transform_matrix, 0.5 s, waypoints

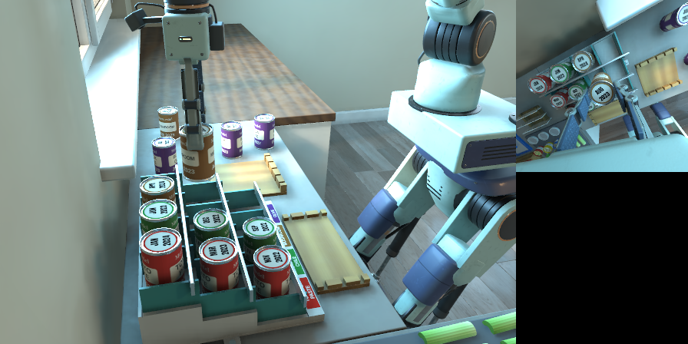R 581 130 1019, -1 0 -100, -20 -98 0, 52. Base. Camera 635 792 1299, -20 -85 -48, -97 23 0
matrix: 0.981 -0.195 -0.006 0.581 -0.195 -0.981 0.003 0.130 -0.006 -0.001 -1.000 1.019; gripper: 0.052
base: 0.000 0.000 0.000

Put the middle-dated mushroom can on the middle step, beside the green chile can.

matrix: 0.909 -0.416 -0.011 0.575 -0.416 -0.909 0.002 0.155 -0.011 0.003 -1.000 0.973; gripper: 0.040
